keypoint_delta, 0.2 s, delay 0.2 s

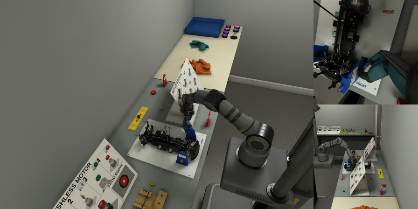R 151 1019 815, 37 39 -85, -45 87 20, 4, tips 17 28 103, 14 51 104, 5 37 52. Base. Camera 1066, -4 68 73, 100 6 0

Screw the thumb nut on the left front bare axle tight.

R504502497505488497493512503t497489501i499509500m500500505 B500500500
